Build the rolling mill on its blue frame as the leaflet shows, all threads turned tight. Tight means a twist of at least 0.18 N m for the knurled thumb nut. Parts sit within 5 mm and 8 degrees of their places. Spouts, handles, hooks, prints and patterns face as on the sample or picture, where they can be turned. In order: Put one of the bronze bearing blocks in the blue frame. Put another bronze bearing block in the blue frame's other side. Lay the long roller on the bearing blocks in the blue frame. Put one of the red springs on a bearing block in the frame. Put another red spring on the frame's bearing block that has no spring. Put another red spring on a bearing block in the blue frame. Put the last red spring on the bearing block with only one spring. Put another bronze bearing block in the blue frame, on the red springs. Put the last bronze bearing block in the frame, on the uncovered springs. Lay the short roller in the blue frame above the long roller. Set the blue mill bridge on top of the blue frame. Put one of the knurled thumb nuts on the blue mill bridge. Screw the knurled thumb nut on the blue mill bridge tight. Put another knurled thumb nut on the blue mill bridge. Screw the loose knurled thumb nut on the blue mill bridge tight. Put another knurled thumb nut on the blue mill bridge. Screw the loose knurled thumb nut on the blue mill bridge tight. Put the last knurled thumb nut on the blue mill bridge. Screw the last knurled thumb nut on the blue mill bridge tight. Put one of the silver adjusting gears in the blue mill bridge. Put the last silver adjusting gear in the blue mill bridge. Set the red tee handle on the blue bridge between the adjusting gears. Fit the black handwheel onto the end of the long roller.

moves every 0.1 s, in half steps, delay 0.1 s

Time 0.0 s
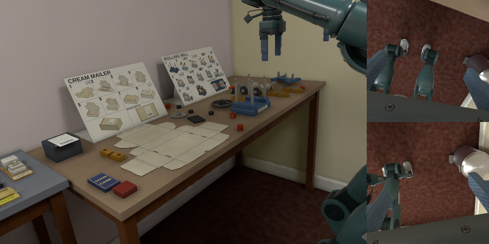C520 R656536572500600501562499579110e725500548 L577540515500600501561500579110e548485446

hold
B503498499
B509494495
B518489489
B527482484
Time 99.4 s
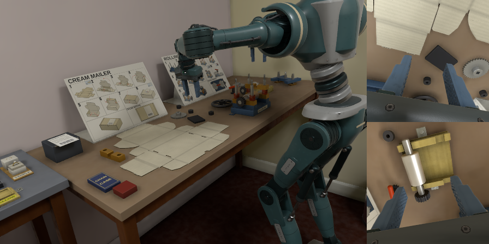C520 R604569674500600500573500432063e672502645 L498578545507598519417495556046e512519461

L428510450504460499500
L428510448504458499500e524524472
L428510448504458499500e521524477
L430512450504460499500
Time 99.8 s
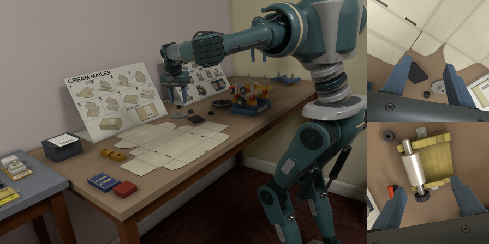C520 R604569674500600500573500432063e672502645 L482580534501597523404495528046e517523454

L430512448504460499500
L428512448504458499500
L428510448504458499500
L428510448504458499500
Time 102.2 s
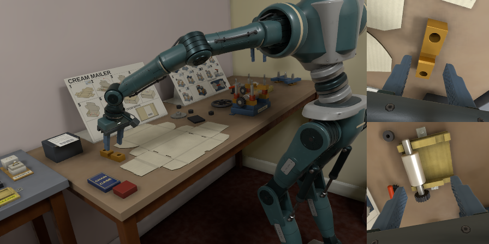C520 R604569674500600500573500432063e672502645 L423604491473594522437500422046e506522472

L487550508
L487544508
L491530505
L495514505
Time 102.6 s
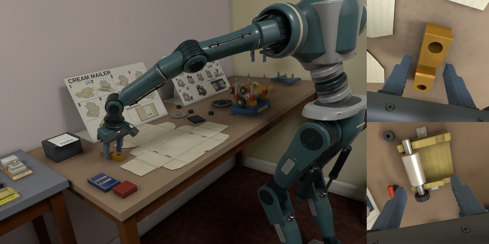C520 R604569674500600500573500432063e672502645 L421612492473594521437500422046e503528480

hold
L500500500
L500500498500498500460
L500500500500498500460
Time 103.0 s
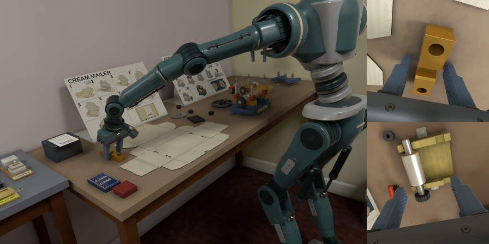C520 R604569674500600500573500432063e672502645 L420614492473594521437500422046e503530482

L500500500500500500460
L500500500500500500467
hold
hold
hold
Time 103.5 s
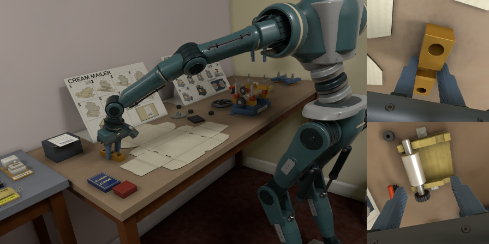C520 R604569674500600500573500432063e672502645 L420614492473594521438500422028e503530482

hold
L500490500
L500478500
L500454500500500500500
L500434498
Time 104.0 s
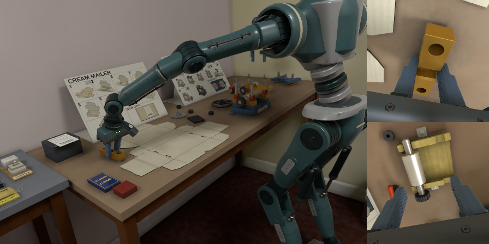C520 R604569674500600500573500432063e672502645 L420609492473594521438499422028e503526479

L500424500
L500428500
L500444502
L500466500
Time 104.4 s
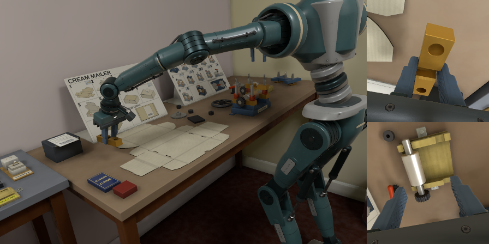C520 R604569674500600500573500432063e672502645 L420595492473594521438499422028e506520472

L500484502
L500492500
hold
hold
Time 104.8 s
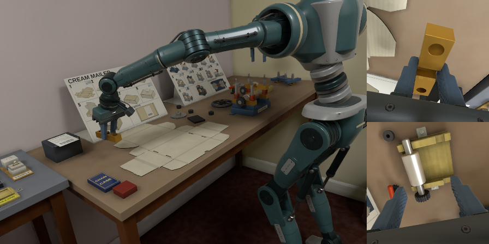C520 R604569674500600500573500432063e672502645 L420594492473594521438500422028e506519471

B500499501
B503496511
B507491528
B512486546
B515483556
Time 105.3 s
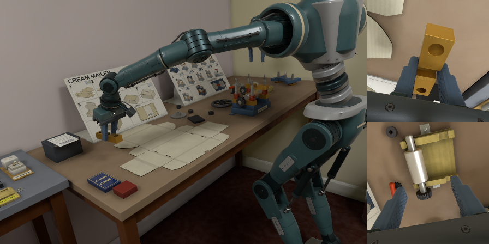C520 R599569675500600500575500434063e668502649 L422594487473594520440500420028e509519469

B515482556
B512485546
B507491529
L500498500
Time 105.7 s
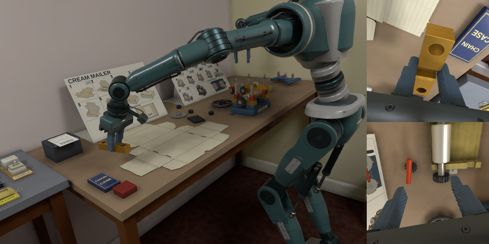C520 R577569677500600500585500448063e649502663 L434594462470594515455500411028e523519458

hold
hold
hold
hold
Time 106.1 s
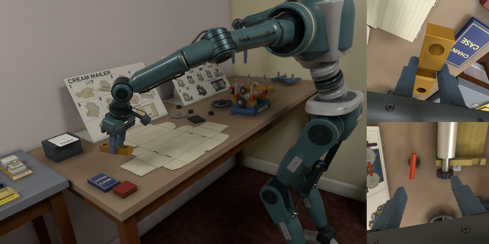C520 R576569677500600500586500448063e649502663 L434594461470594515455500411028e523519458

hold
R508506501500502500500 L510494511500508500500
R520514501500506500500 L524490523500518500500
R538528500500514500500 L543486542500532500500
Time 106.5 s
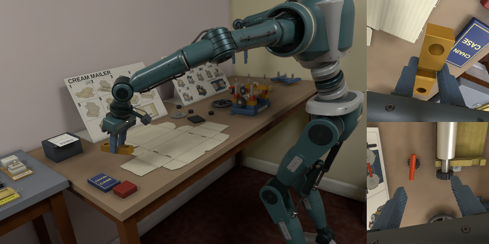C520 R577570677500600500585500448063e649502663 L436594463470594516452500412028e523519458

R553542502500518500500 L557482556502544500500
R561558503500520500500 L566478567502552500500
R559572502500520500500 L571478570500556500500
R545576502500516500500 L571478570500556500500
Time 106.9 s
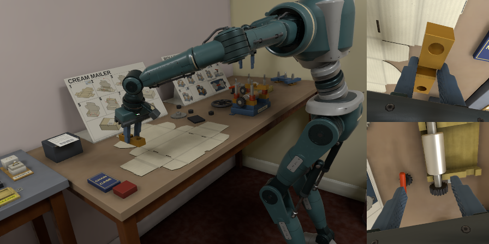C520 R589582677500600500576500435063e661507665 L450590476478594525423499437029e533520447

R526570500500510500500 L573478572502556500500
R512552500 L573480572502556500500
R504532501 L573480570502556500500
R500514502 L575480570502558498500e509506495
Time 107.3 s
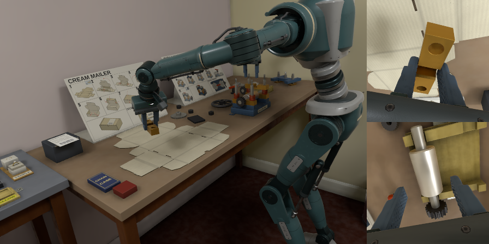C520 R593593677500600500573500432063e662511666 L463586489488594532405499468028e537520443

R500504500 L575480568500558498500e504508497
L575478570500556500500
L575478568502556500500
L572480566502556498500
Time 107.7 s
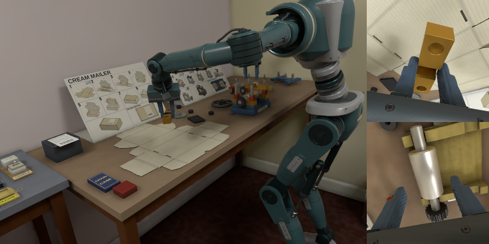C520 R593594677500600500573500432063e662512666 L480582506503594533401498514028e538521442

L572480566500556498500
L573478568500556498500
L574478566502556500500
L572480564502556500500
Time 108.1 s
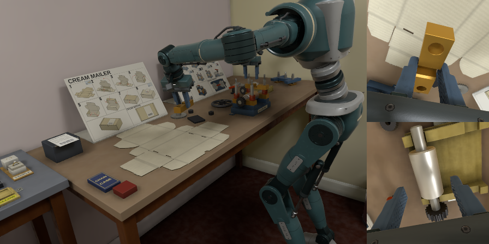C520 R593594677500600500573500432063e662512666 L494578518516594529413499549028e535520445

L572480562500556500500
L570480563500556498500
L570478563500556498500
Re500500498 L570478563502554500500e457478553
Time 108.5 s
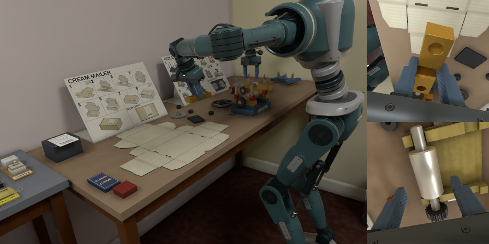C520 R593594677500600500573500432063e662512666 L511574533527594519444500583028e526517454

L572478562502556500500e456472561
Re500496500 L570478563502556500500
L568480563500556500500
L568480563500554500500
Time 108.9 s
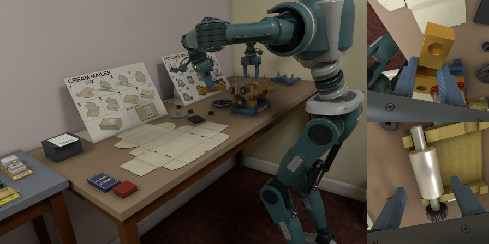C520 R593594677500600500573500432063e662512666 L524571545532594508478499597028e519512464

L568480561500554498500
L568478563500556498500
L566478563502556500500
L566480561502556500500e486476611
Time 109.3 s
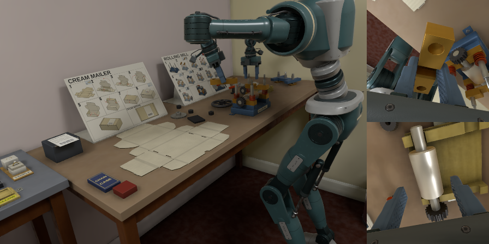C520 R593594677500600500573500432063e662512666 L539567558533594494519500598028e511508485

L564480561500554500500e494476614
Re500494500 L561480560500552500500e502482613
L556480554500548498500e509486602
R500500500 L543486542502536498500e514488579
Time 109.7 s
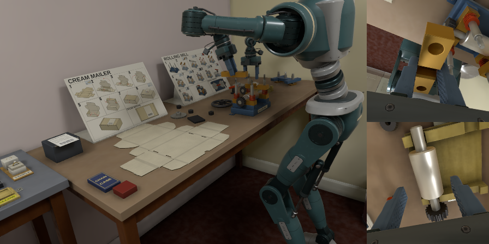C520 R593594677500600500573500432063e662512666 L552563571527594482556500583028e509503509

L526490528502524500500
L512494512
hold
L500498500500500500500
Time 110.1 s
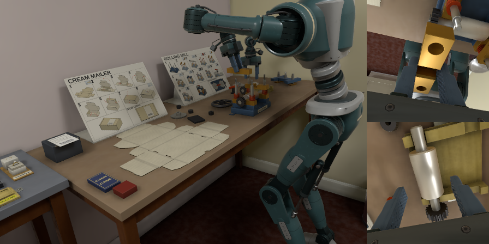C520 R593594677500600500573500432063e662511666 L557562576525594478568499574028e511502521

hold
hold
L507502507498500498500
L514508514
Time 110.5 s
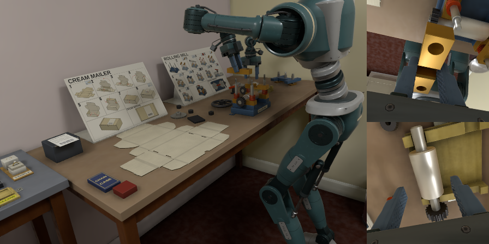C520 R593594677500600500573500432063e662511666 L558562577525594478568499573028e511502522

L524518525500500498500
L529526530500502498500
L523536521
L510542511500500498500
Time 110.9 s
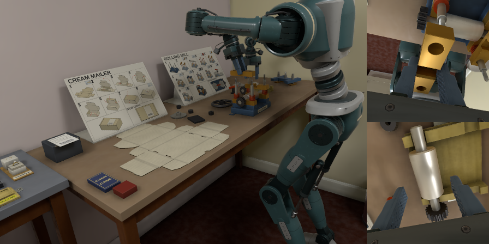C520 R593594677500600500573500432063e662511666 L563566582526594477569499573028e513504528

L502542502
L500538500
L500528498e501508504
L500518500
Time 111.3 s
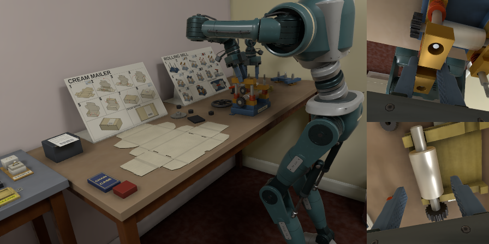C520 R593594677500600500573500432063e662511666 L563576582527594477568499573028e513509531

L500510500
L500508500
hold
hold
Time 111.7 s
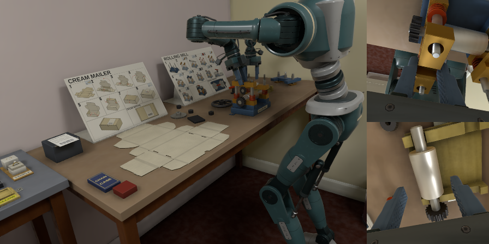C520 R593594677500600500573500432063e662511666 L563579582526594477568499573028e513510531

hold
L500506500
L500518500
L500532500
L500540500
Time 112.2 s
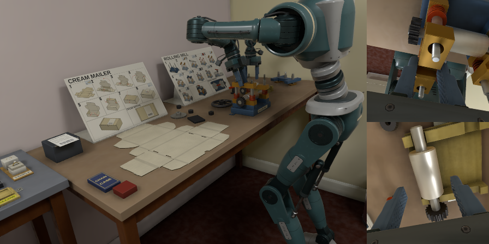C520 R593594677500600500573500432063e662511666 L563580582526594477568499573028e513511532

L500534498
L500522500
L500512500
L500508500
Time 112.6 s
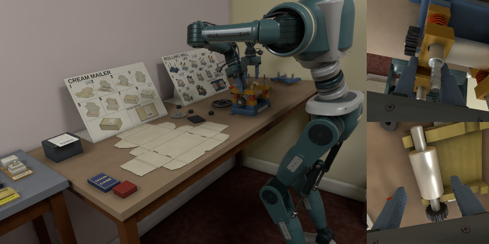C520 R593594677500600500573500432063e662511666 L563588582526594477568499573028e513516533

L500504500
hold
hold
L500500500
L502502500500500500513
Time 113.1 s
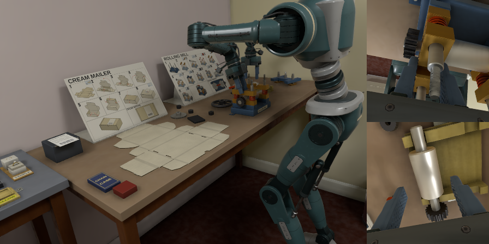C520 R593594677500600500573500432063e661511666 L563589582526594477568499573028e513516533

hold
L500500498
hold
hold
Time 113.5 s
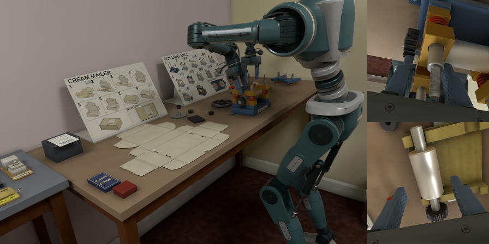C520 R593594677500600500573500432063e661511666 L563589582526594477568499573041e513516533

hold
R500508500
R500518500
R500536500
R500548502
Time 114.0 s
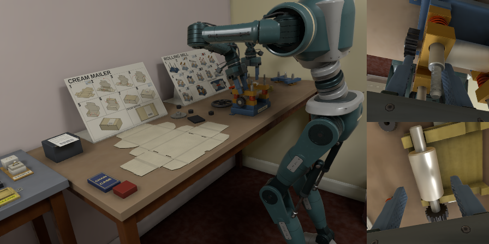C520 R593597677500600500573500432063e661513666 L563589582526594477568499573041e513516533

R500552500502502500500
R500544500
R500532500
R500522500
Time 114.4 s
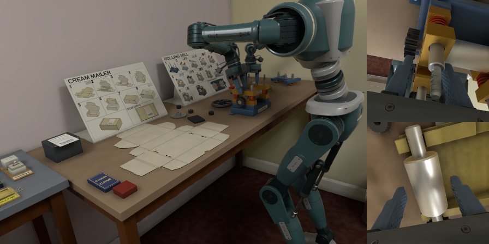C520 R593606677500600501573500431063e658517666 L563589582526594477568499573041e513516533

R500512500
hold
hold
R500500500500500500460
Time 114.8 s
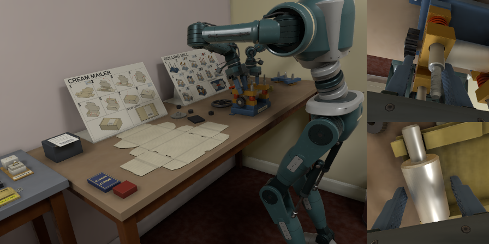C520 R593609677500600501573500431063e658518666 L563589582526594477568499573041e513516533

R500500500500500500460
R500500500500500500460
R500498500500500500460
R500498500500500500490
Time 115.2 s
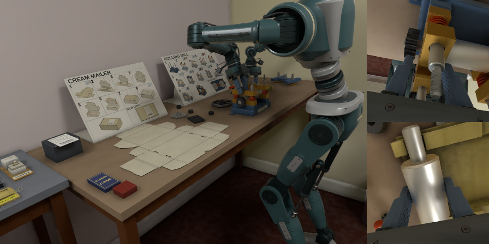C520 R593609678500600501573500431044e658518666 L563589582526594477568499573041e513516533

R500498500500500500490
R500498500500500500490
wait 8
R500484500 L500488500
R500466500 L500472500
R496432499 L499446496
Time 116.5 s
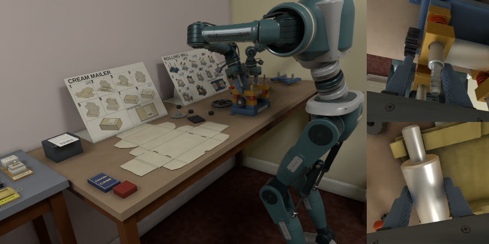C520 R594608678501600501573500431044e658518666 L563586582526594477568499573041e513515532

R493402491e520454499 L496428486e495456479
R488380475e518444497 L486436460
R486380460498500502500e516448496 L474454433
R479392438e507458495 L465478412500500498500
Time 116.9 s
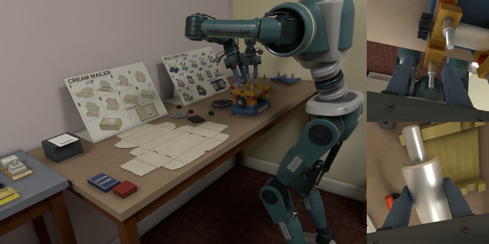C520 R592588673501600501573500431044e662508665 L560573575526594477568499573041e510507523

R477410423e497462494 L462496403
R473428409e479466493 L459508397
R469442401e469470492 L461510397
R469454395e458472490 L461510397
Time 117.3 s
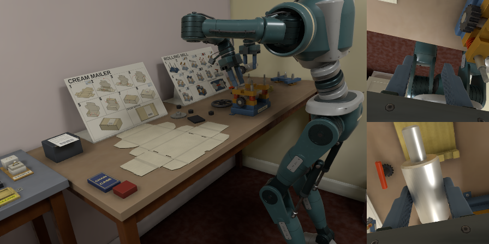C520 R586574655501600501573500431044e658501664 L551574554527594477568498573041e508508498

R469460395e454472489 L461508399
R468466393500500502500e445476486 L459508399
R468468393e439474481 L459508401
R468468393e434472475 L462508406
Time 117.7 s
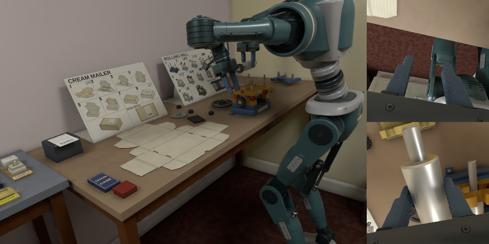C520 R580569636501600502573501431044e650497662 L544576535527594477568498573041e512511478

R468466393e433472469 L467508416
R468466393e430474464 L477506439
R468468393e429474460 L484504462
R469466395e428474452 L491500483
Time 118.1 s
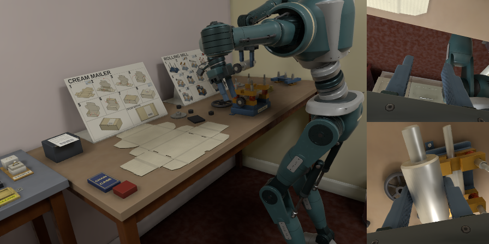C520 R574564613501600502573501431044e634492656 L538577519527594477568498573041e523516458

R471470397e432478449
R475482411e440486452
R477496429e452496461
R488510459e470504476
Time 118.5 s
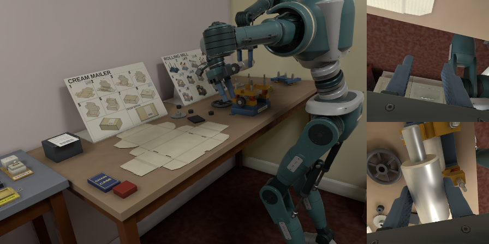C520 R568561593500600502573501431044e619487645 L537577518526594477568499573041e524516456

R496516484e487508492
R500510498e496506499
Re502500502
hold
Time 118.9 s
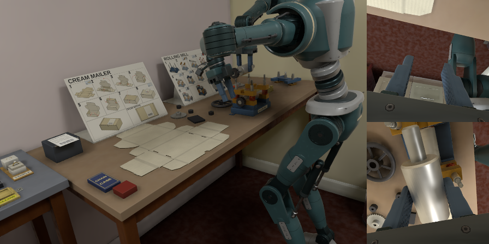C520 R566565589500600501573501431044e614489642 L537577518526594477568499573041e524516457

hold
R509494505498500502500 L502500500
R518500512
R531508518498500502500
R535518521
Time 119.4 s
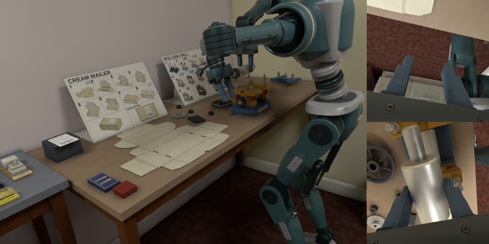C520 R569566591500600501573501431044e617490644 L537577518526594477568499573041e524516457

R529538516498500502500
R513556508
R504560499
R502552498e483530496
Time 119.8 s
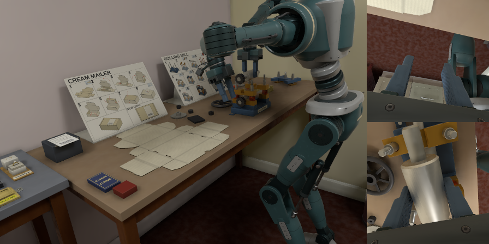C520 R573575594499600501573501431044e618494647 L537577518526594477568499573041e524516457

R502534498e487520494
R502518500e493510495
R500510500e498506498
R500508498e495508497
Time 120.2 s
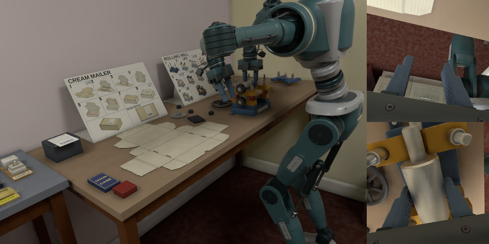C520 R574586594499600501573501431044e615499647 L537577518526594477568499573041e524516457

R500506498e495510497
R502502498e500504500
hold
hold
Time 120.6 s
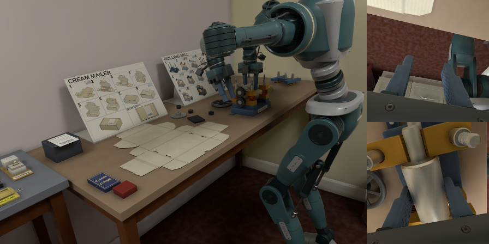C520 R574589593499600501573501431044e614501646 L537577518526594477568499573041e524516457

R500500500498500500514
hold
R500498500
hold
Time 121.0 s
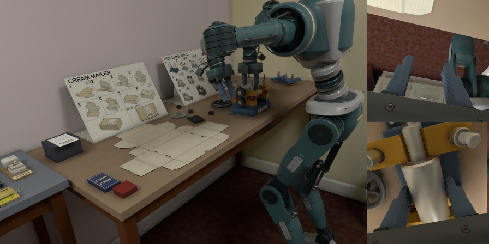C520 R573589593499600501573501432053e614501646 L537577518526594477568499573041e524516457

hold
hold
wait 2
R500502500
hold
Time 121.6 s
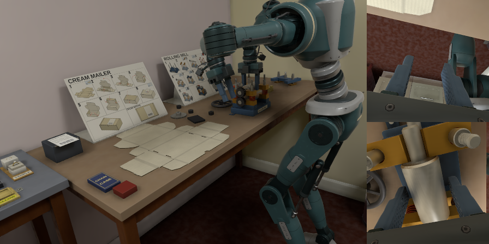C520 R574589593499600500573501431058e615501647 L537577518526594477568499573041e524516457

R500502500
hold
hold
R500488500 L494502513502500502494
R502470500 L486506528505500503500
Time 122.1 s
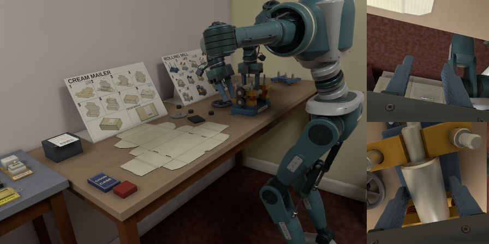C520 R574589593499600500573501431058e615501647 L537577518526594477568499573041e523516457

R502444502 L473510552507498509500
R505424507500504500500 L465514576510498513500
R518416526500512500500 L457516593512498514500
R533422546500522500500e571450526 L452518602514498516500
